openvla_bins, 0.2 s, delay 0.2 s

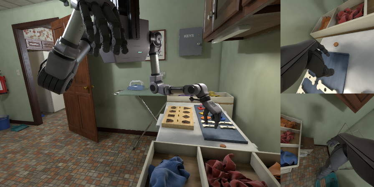R -78 -99 328, 5 97 22, 64 14 -75, 96, tips 15 -12 123, 26 105 124, 5 106 125, -16 106 122, -40 102 103. L 423 183 846, 6 98 21, -48 -16 86, 29, tips 15 -16 125, 23 -77 126, 5 -43 74, -11 -40 66, -27 -38 59. Base. Camera 460, -5 -97 -22

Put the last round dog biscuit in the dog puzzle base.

128 128 128 128 128 128 255 128 128 128 128 128 128 128 128 128 128 128 128 128 128 128 130 144 96 129 169 137 78 128 128 128 128 128 128 128 128 128 128 128 128 128 128 128 128 128 128
